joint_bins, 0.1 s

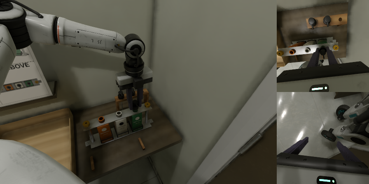R joints -48 5 27 59 -111 47 -16, -136 -317 484, 2 35 -94, 89 42 18, 128. L joints 114 48 -123 99 -76 74 101, 475 271 958, 0 0 -100, 84 -54 0, 30. Torso joints 391. Base. Head 32 40. Camera 142 45 1370, 65 41 -64, 53 -85 0

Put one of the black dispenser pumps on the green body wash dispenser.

128 128 128 128 128 128 128 255 127 128 128 128 127 127 128 41 128 128 128 128 128 128
